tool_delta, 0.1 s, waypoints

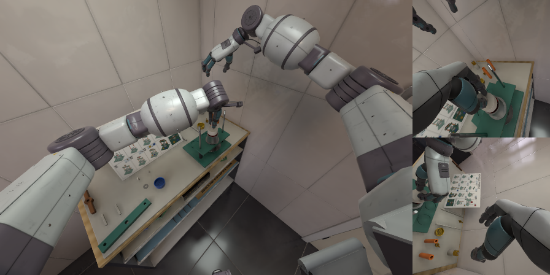R 53 279 766, -15 87 47, -95 0 -31, 78, tips 21 9 154, 33 107 155, 9 107 155. L 38 475 570, -2 100 0, 8 0 -100, 7, tips 22 -42 153, 33 -68 154, 9 -71 154. Base. Head -15 46. Camera 1539, 0 72 70, 100 0 0

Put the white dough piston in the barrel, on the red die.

R500500500500500500501t500500500m500500500 L500500511500500500493t500488497i499505499m500506498 B500499500 E501500
